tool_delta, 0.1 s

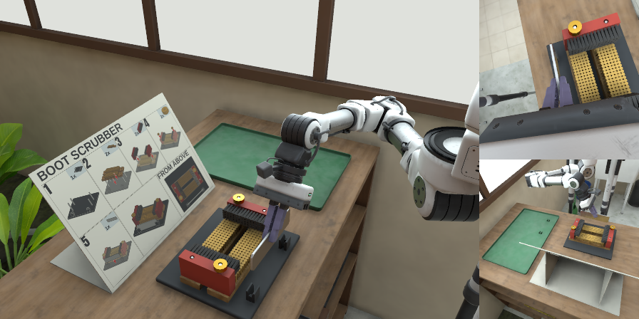R 53 615 640, -29 83 -48, -85 0 52, 5. Base. Camera 729, -1 55 83, 100 2 0

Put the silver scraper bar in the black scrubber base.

R503496508503500496496 B500500500
